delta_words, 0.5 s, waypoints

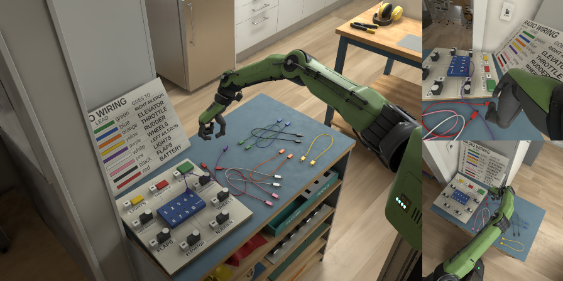R -31 940 1083, 13 94 -30, -97 6 -23, 5, tips 18 33 106, 18 61 108, 6 44 74, -10 40 66. Base. Camera 1941, -3 66 75, 100 4 0

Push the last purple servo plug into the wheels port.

R right 37 down 49 away 66 tipaway 4 cw 20 tipright 4 open 1t500500499i500500500m500500500r500500500 B500500500
